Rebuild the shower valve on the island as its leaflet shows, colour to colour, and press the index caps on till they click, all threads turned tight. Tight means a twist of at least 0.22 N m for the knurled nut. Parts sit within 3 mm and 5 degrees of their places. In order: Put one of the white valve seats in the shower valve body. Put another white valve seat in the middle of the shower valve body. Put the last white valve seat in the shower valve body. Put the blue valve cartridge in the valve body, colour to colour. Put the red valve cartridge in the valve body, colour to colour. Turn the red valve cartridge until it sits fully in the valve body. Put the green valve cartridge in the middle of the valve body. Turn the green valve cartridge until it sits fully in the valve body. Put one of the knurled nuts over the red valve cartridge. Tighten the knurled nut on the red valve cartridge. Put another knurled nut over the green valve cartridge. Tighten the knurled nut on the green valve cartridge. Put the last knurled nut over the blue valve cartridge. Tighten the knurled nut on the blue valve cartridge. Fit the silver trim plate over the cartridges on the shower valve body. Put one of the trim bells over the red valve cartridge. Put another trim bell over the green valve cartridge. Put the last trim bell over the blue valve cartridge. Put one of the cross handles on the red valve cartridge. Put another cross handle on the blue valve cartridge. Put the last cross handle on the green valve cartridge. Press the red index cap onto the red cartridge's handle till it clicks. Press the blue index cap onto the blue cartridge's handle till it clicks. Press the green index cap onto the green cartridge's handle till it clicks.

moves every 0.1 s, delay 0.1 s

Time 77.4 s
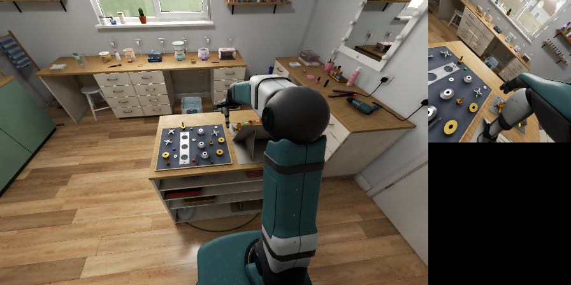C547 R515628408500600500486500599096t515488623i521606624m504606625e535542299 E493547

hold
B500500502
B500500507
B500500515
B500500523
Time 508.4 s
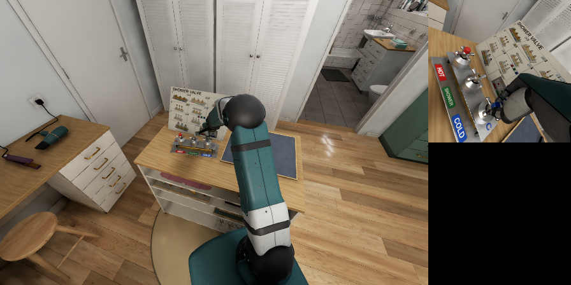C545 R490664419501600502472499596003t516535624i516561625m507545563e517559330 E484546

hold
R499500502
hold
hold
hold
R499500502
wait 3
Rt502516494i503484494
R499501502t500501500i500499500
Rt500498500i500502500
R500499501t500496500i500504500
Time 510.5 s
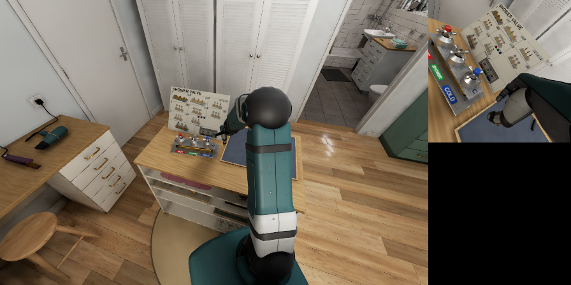C545 R520663407501600501491499600016t515525625i516568625m507543573e531550321 E484546

R562514477499514499500
R562515476499515499500
R561514477499515499500
R558513478499515499500
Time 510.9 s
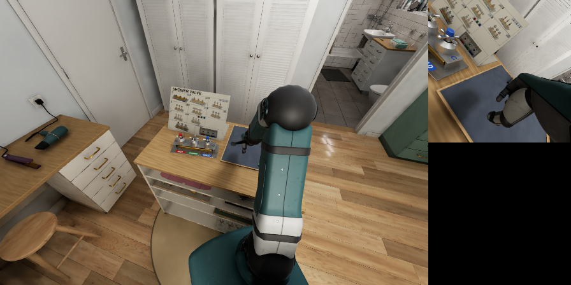C545 R552670395500600500515500599016t515525625i516568625m506543574e541548319 E484546

R545511483499512499500
R531509488499509499500
R515505496
R502503501
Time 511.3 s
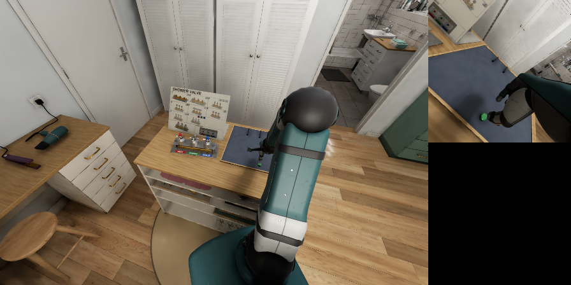C545 R567673389500600500528500596016t515525625i516568625m506543574e547549318 E484546

R496502503500501499500
hold
hold
hold
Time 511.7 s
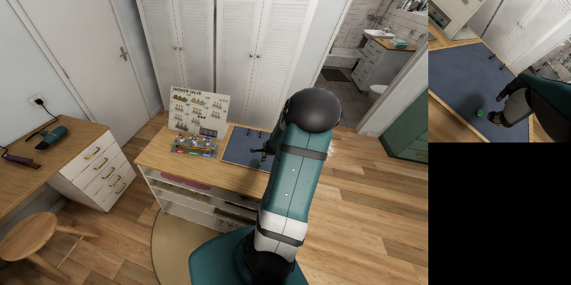C545 R568673388501600500528500596016t515525625i516568625m506543574e548549318 E484546

hold
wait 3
R490511504
R488522503499499499500
R488529504
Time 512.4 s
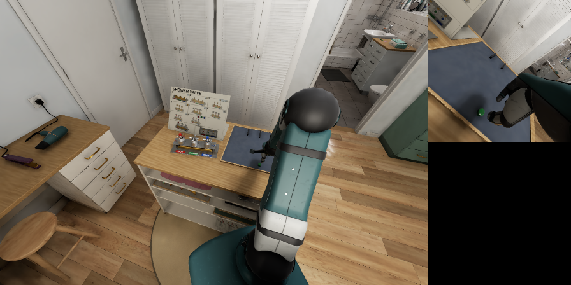C545 R567679388501600500527500596016t515525625i516568625m506543574e548551320 E484546

R489530504
R490525503
R492518504
R493510504
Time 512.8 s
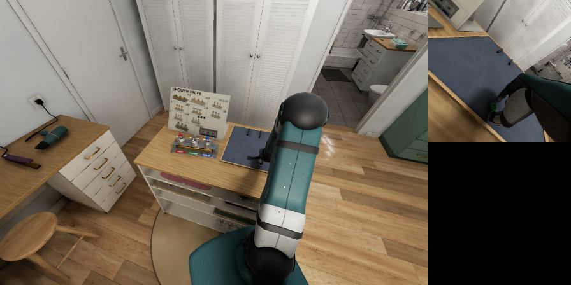C545 R566687388501600500527500596016t515525625i516568625m506543574e550557327 E484546

hold
hold
hold
Rt500506500i500495500
hold
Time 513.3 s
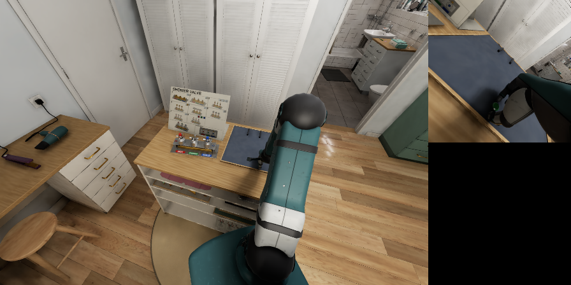C545 R566688388501600500527500596012t516528625i516566626m506543574e550558328 E484546

hold
Rt500505500i500495500
Rt500505500i500495500
Ri500495500
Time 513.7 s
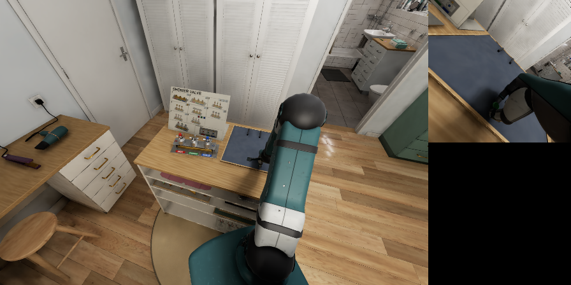C545 R566688388501600500527500596006t516532625i516562626m506543574e550558328 E484546

Rt500503499i500497499m500500499
Rt500507497i501493497m500500498
Rt500509497i501491497m501500497
Rm500500497
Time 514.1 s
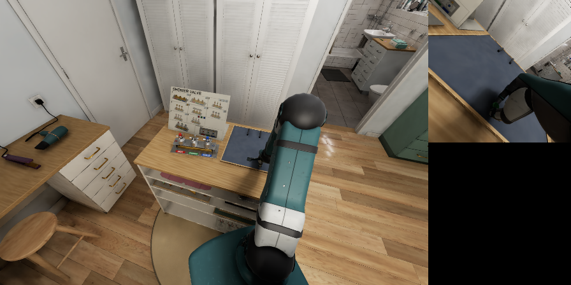C545 R566688388501600500527500596005t515533624i516561625m506543572e550558328 E484546

R492494504500500499500t501510497m500500497
R491481504i501491497m500500497
R479471505500497500500m500500497
R458468507499493500500
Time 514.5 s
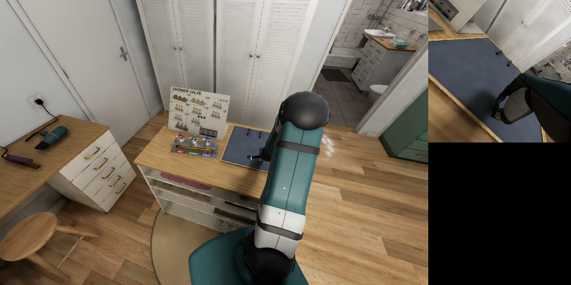C545 R564680389501600500525499597004t515533624i515561625m506543569e547553323 E484546

R441471509499488500500m500500497
R431477511500486499500
R427482513500485500500m500500497
R426484515499485500500
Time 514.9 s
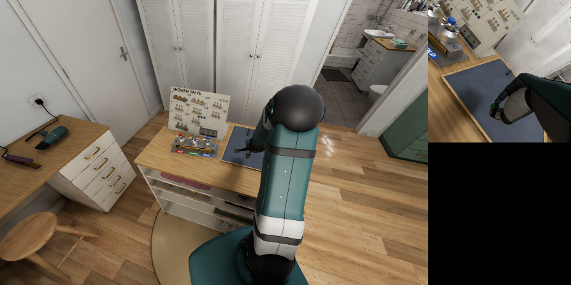C545 R539669392501600500505500600004t515533624i515561625m506544566e536547316 E484546

R426484519499485500500m500500497
R427484522500486500500
R429484526500487501500
R430485529500488501500m500501499
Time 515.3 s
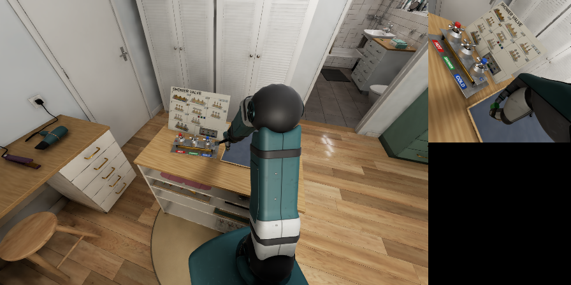C545 R511661400501600500483500599004t515533624i515561625m506544563e526547317 E484546

R432486532500489501500
R435486535500490501500
R437487536500491500500
R439490536500492501500
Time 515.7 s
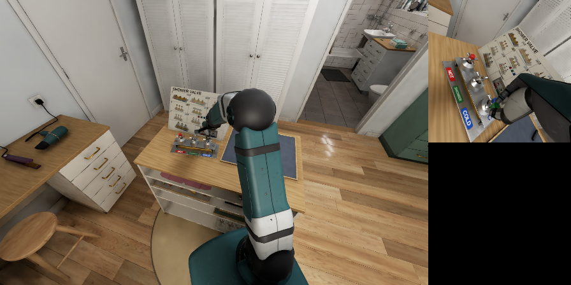C545 R484654414501600499468501595005t515533624i515561625m506545563e516554324 E484546

R448498531501493501500
R463510523501495501500
R479513514
R491508507
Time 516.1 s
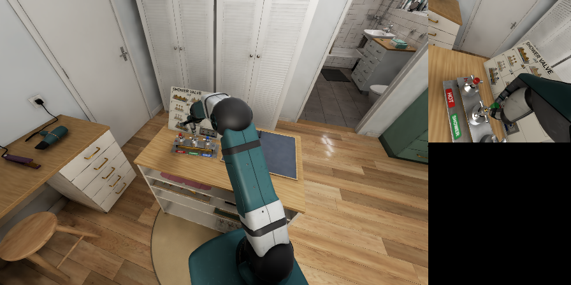C546 R468655423501600500462501592005t515533624i515561625m506545563e509563331 E484546

hold
hold
hold
hold
hold
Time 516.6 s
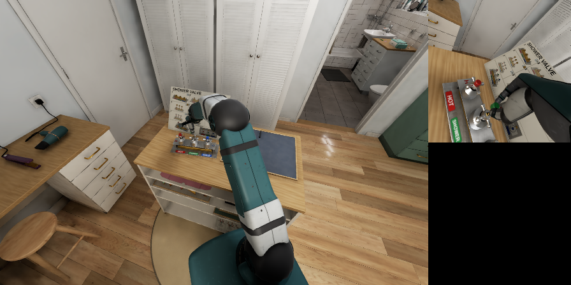C545 R467656423501600500462500592005t515533624i515561625m506545563e509563331 E484546

hold
hold
hold
hold
hold
R501502503
hold
R501501503
R501501503
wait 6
R503511502501501501500
R506519500502501502500
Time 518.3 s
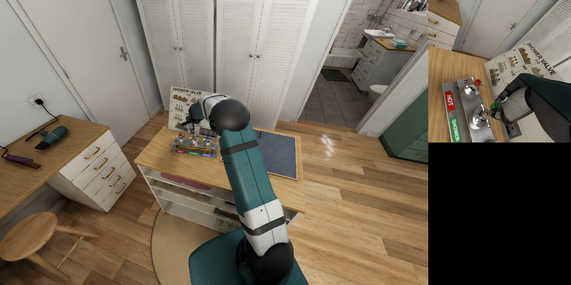C545 R467656423500600501462499593005t515533624i515561625m506545563e509563331 E484546

R505518501502501501500
R503514502
hold
hold
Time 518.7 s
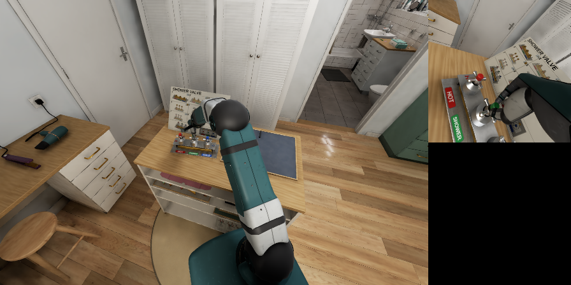C545 R469663423499600503463497593005t515533624i515561625m506545563e509565332 E484546

R500502503
hold
hold
hold
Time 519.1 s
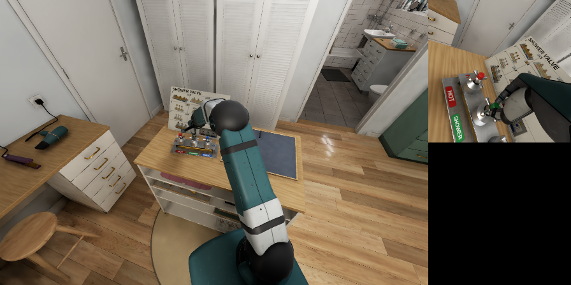C545 R469663423499600503463497593005t515533624i515561625m506545563e509565333 E484546

Rt502517494i503484494m500500501
R500502502t504527489i505474489
R500506502t504531486i506470486
R500510503
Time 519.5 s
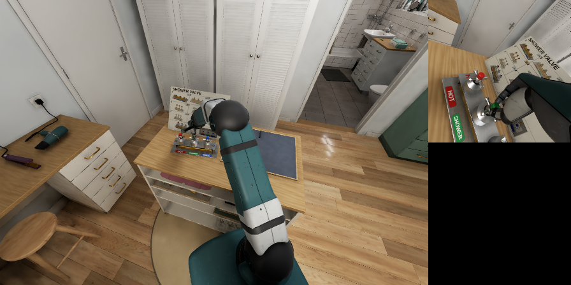C545 R469664423499600503463497593003t515534624i516560625m507544563e509565333 E484546

R501510503m500501500
hold
hold
R500503503
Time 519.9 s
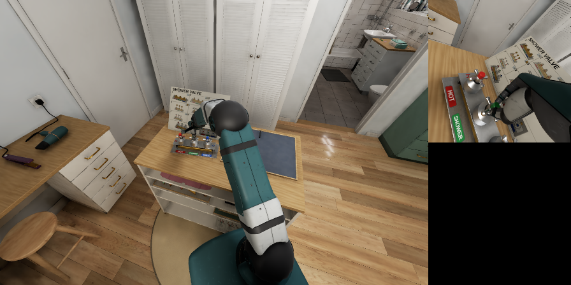C545 R469664423499600503463496593004t515534624i516560625m507545563e509565333 E484546

R500498503
R500498503
hold
hold
hold
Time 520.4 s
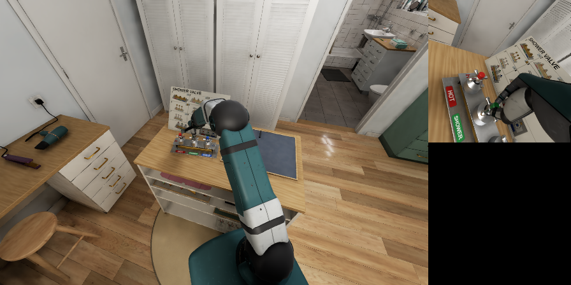C545 R469663423499600503463497593004t515534624i516560625m507545563e509565332 E484546

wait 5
Rt502516494i503484494
Rt500501500i500499500
Rt500498500i500502500
R500497502t500497500i500504500
R501487501t500490500i500511500m500500502
R502474499499500500500t500481499i499518500m500497504
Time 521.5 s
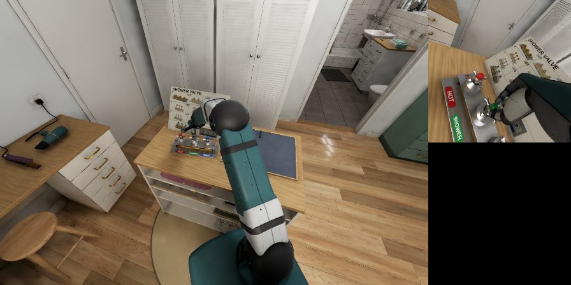C545 R469660423499600503463497593012t515529624i516565625m507545564e509563331 E484546

R506460490498500500500t500485500i499514500m500499504
R510453480498500499500m500500506
R511461477498500499500i500502500m500500506
R510474481m500500506
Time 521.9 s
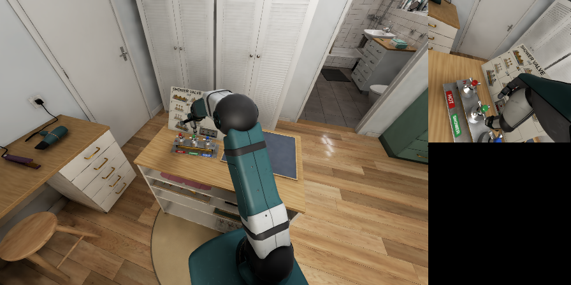C545 R472643416499600502463498593032t515514624i515579625m507544569e514552321 E484546

R506488490498500499500
R502498498
R500502502499500500500
hold
